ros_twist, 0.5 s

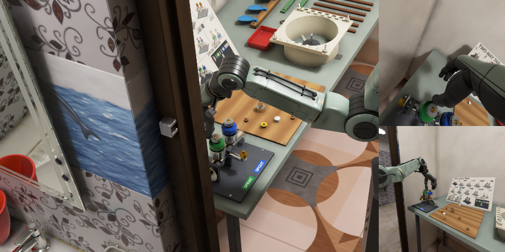R 146 574 146, 0 -1 -100, 42 91 0, 57, tips 20 20 149, 31 96 150, 8 96 150, -13 48 80. Camera -1084 283 1347, 71 18 -68, 15 -98 -10

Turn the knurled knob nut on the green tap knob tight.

twist: {linear: {x: -0.044, y: -0.056, z: 0.001}, angular: {x: 0.00, y: 0.00, z: 0.00}}
gripper: {position: 0.061}
thumb: {thumb_x: 0.000, thumb_y: -0.012, thumb_z: -0.001}
index: {index_x: 0.000, index_y: 0.000, index_z: 0.000}
middle: {middle_x: 0.000, middle_y: 0.000, middle_z: 0.000}
ring: {ring_x: 0.000, ring_y: 0.000, ring_z: 0.000}
